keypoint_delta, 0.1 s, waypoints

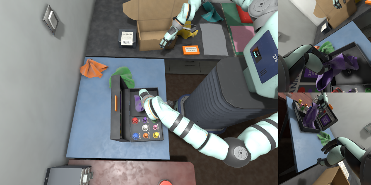R 172 708 595, -7 100 -5, -82 -8 -57, 26, tips 13 20 104, 17 59 105, 3 58 105. L 37 706 260, -2 100 3, 44 4 -90, 0, tips 12 -24 103, 17 -35 103, 3 -35 104. Base. Camera 870, 2 92 39, 100 -2 0

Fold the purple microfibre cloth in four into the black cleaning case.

R501501500503500502495499498t500500500i500501500m500500500 L504534480501500493506501496t503480493i498511493m501504497 B500500500
